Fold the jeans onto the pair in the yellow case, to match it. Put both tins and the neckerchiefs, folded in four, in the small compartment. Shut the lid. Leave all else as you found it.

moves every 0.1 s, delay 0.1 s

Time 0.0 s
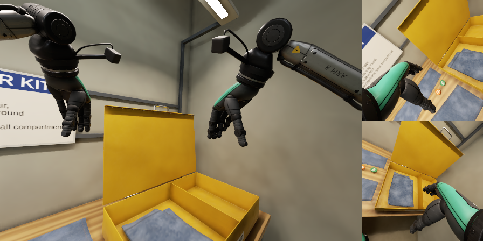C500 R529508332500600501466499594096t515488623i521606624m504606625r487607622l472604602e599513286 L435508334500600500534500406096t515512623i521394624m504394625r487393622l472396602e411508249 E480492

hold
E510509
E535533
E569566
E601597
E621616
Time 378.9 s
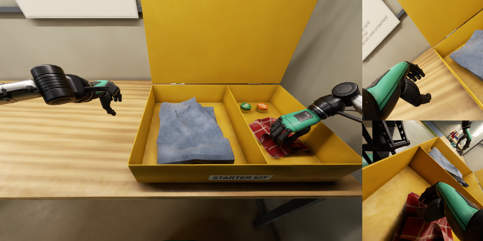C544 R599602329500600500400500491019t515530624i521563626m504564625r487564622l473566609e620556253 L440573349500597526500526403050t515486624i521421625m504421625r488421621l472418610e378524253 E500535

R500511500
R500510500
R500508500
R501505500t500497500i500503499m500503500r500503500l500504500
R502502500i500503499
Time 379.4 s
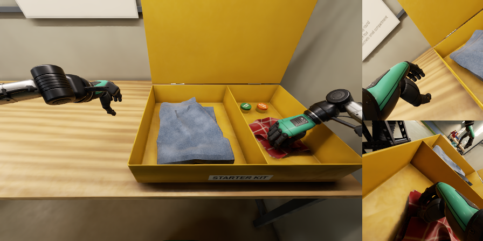C544 R599606329500600500400500491019t515529624i521564625m504564625r487565622l473566609e620557253 L440573349500597526500526403050t515486624i521421625m504421625r488421621l472418610e378524253 E500535

R502500501i500503500r500503500
R502500501t500496500i500505500m500504500r500504500l500504500
R503500500
R503499500t500493500i500506500m500506500r500506500l500506500
R503499500t500497500i500503500m500503500r500503500l500503500
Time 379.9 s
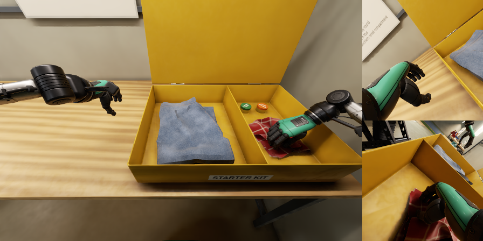C544 R601607330500600500400500491031t515524624i521570625m504570625r487571622l473573610e620557253 L440573349500597526500526403050t515486624i521421625m504421625r488421621l472418610e378524253 E500535

R503500500t500493500i500507500m500507500r500507500l500507500
R503500500t500497500i500503500m500503500r500503500l500503500
R503500500t500492500i500507500m500507500r500507500l500507500
R503499500t500497500i500502500m500502500r500502500l500502500
R503499499t500492500i500507500m500507500r500507500l500506500
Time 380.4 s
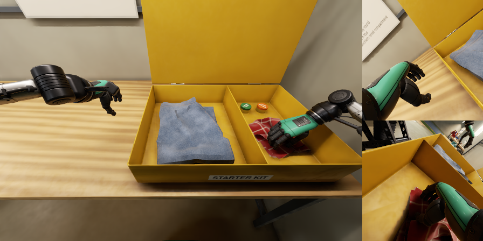C544 R602607330500600500400500491047t515516624i521578625m504578625r487579622l472581610e620557254 L440573349500597526500526403050t515486624i521421625m504421625r488421621l472418610e378524253 E500535

R503500499t500498500i500502500m500502500r500502500l500502500
R503500500t500493500i500507500m500507500r500507500l500507500
R502500500t500498500i500501500m500502500r500502500l500501499
R502500500t500493500i500506500m500507500r500507500l500506499
R503500500t500498500i500501500m500501500r500501500l500501499
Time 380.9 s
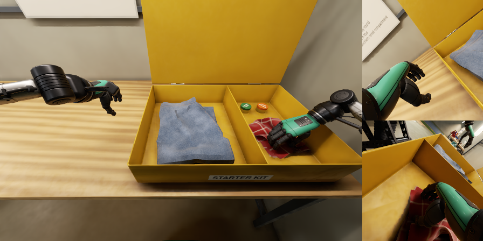C544 R604607330500600500400500491059t515510624i521584625m504584625r487585622l472587609e620557254 L440573349500597526500526403050t515486624i521421625m504421625r488421621l472418610e378524253 E500535

R503499500t500493500i500507500m500506500r500506500l500506499
R503499499t500498500i500502500m500501500r500501500l500501500
R503500500t500493500i500506500m500506500r500506500l500505498
R503500500t500498500i500501500m500502500r500501500l500501500
R503500500t500494500i500506500m500507500r500506500l500505498
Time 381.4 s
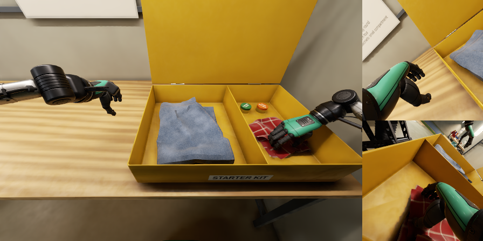C544 R605607330500600500400500491073t515503624i521591625m504591625r487591622l473591608e620557254 L440573349500597526500526403050t515486624i521421625m504421625r488421621l472418610e378524253 E500535

R503499500t500499500i500502500m500502500r500502500l500503499
R502499500t500493500i500507500m500506500r500507500l500506497
R502500500t500490499i500509500m500510500r500509500l500508496
R502500500t501490499i500507500m500510500r500509500
Rr500507499
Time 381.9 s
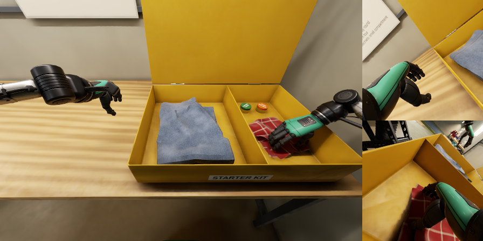C544 R607607330500600500400500491094t515492624i521602625m504602625r487602622l472601604e619557254 L440573349500597526500526403050t515486624i521421625m504421625r488421621l472418610e378524253 E500535

Ri500503500
Rt500499500
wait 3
R499499499
hold
hold
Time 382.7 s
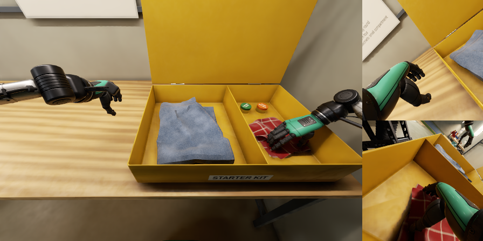C544 R606606329500600500400500491096t515489623i521604625m504604625r487605621l472603603e620557254 L440573349500597526500526403050t515486624i521421625m504421625r488421621l472418610e378524253 E500535

hold
R500486499t500502501i500498501m500499500r500498500l500499500
R500472498t500504501i500496501m500497500r500496500l500498501
R500467498t500507502m500499500r500492500l500495502
R499471499500501500500t500511502i499495501m500498500
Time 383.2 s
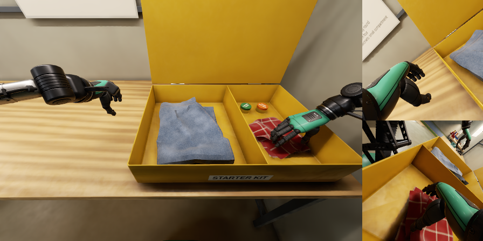C544 R606597329500600500400500491093t515493624i521600626m504602625r487601621l473598606e621554253 L440573349500597526500526403050t515486624i521421625m504421625r488421621l472418610e378524253 E500535

R500474500500508500500t500503500i500497500m500496500r500497500l499500500
R501477501500516500500t500503500m500498500r500498500l499502499e509485487
R501479500500519500500t500497499i500501499m500498500l499502499e510485484
R501479500500519500500t500502499i500497499m500495500r500496500l500499500e508488484
R501480501500519500500i500496500e507488484
